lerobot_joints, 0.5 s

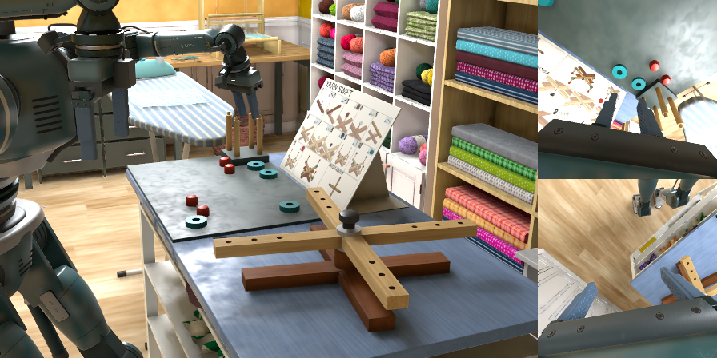R joints -8 126 28 110 -50 93 -147, 353 -326 360, 0 0 -100, 0 100 0, 110. L joints 99 92 -92 106 -105 90 -110, 386 544 192, 17 25 -95, -85 53 -1, 35. Torso joints 400. Base. Camera 744 -1241 634, -16 93 -33, 99 17 0
{"right_j1.pos": -7.7, "right_j2.pos": 126.0, "right_j3.pos": 28.2, "right_j4.pos": 110.0, "right_j5.pos": -50.3, "right_j6.pos": 92.6, "right_j7.pos": -147.4, "right_grip.pos": 100, "left_j1.pos": 98.9, "left_j2.pos": 92.5, "left_j3.pos": -92.2, "left_j4.pos": 105.6, "left_j5.pos": -105.2, "left_j6.pos": 90.2, "left_j7.pos": -110.0, "left_grip.pos": 32, "t1.pos": 400.4, "forward.pos": 0.0, "left.pos": 0.0, "turn_left.pos": 0.0}

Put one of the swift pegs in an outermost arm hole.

{"right_j1.pos": -7.7, "right_j2.pos": 126.0, "right_j3.pos": 28.2, "right_j4.pos": 110.0, "right_j5.pos": -50.3, "right_j6.pos": 92.6, "right_j7.pos": -147.4, "right_grip.pos": 100, "left_j1.pos": 102.6, "left_j2.pos": 105.4, "left_j3.pos": -97.9, "left_j4.pos": 102.0, "left_j5.pos": -111.4, "left_j6.pos": 79.9, "left_j7.pos": -126.3, "left_grip.pos": 32, "t1.pos": 400.6, "forward.pos": 0.1, "left.pos": -0.2, "turn_left.pos": 0.0}
